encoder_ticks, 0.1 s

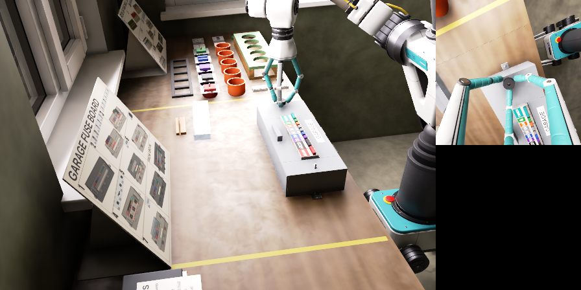R joints 145 32 -113 102 -60 82 113, 535 -52 84, -1 0 -100, -62 79 1, 30, tips 0 -21 198, 19 10 198, -17 13 199. Torso joints 131. Base. Camera 818 1018 666, -6 -83 -56, -99 11 -6
3700,2409,757,3207,1364,2985,3338,30,0,-21,198,19,10,198,-17,13,199,131,0,0,2048

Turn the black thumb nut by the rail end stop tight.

3656,2417,815,3200,1331,3024,2965,32,0,-23,199,20,11,199,-19,13,200,130,0,0,2048
